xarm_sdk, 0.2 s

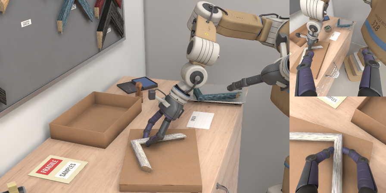R 580 -131 40, 59 -8 -80, -14 -99 0, 18, tips 0 -16 146, 0 18 146. L 367 93 252, -14 -81 -56, -98 21 -5, 126, tips 0 75 146, 0 -74 147. Camera 947 812 605, -33 -86 -39, -93 37 -3
right.set_servo_cartesian([579.9, -131.0, 39.5, -179.8, -36.9, -8.1])
right.set_gripper_position(120)
right.move_thumb(0.0, -16.2, 145.5)
right.move_index(0.0, 18.2, 146.1)
left.set_servo_cartesian([366.8, 93.4, 251.9, -175.2, -55.6, -105.9])
left.set_gripper_position(850)
left.move_thumb(0.0, 74.6, 146.0)
left.move_index(0.0, -74.1, 146.5)

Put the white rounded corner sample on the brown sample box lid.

right.set_servo_cartesian([580.6, -130.9, 39.1, -179.8, -36.8, -8.1])
right.set_gripper_position(131)
right.move_thumb(0.0, -18.3, 145.6)
right.move_index(0.0, 20.4, 146.1)
left.set_servo_cartesian([366.7, 93.4, 252.1, -175.1, -55.5, -106.0])
